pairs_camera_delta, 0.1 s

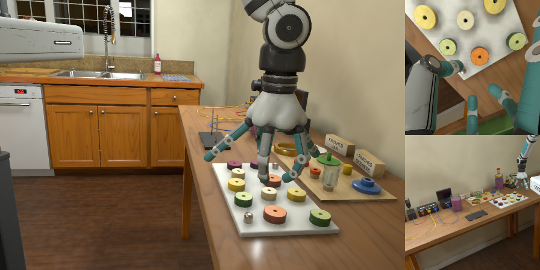R 129 65 555, -3 95 31, 17 31 -94, 55, tips 0 -36 147, 113 -37 129, 21 28 146, -21 28 146, -113 -37 129. Camera 341, 5 -95 -30

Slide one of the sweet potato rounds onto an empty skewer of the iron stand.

position x=+11 y=+20 z=+11 rotation rx=-0.7 ry=+0.6 rz=+1.3 grip=+1 thumb thumb_x=+0 thumb_y=+0 thumb_z=+0 index index_x=+0 index_y=+0 index_z=+0 middle middle_x=+0 middle_y=+0 middle_z=+0 ring ring_x=+0 ring_y=+0 ring_z=+0 little little_x=+0 little_y=+0 little_z=+0
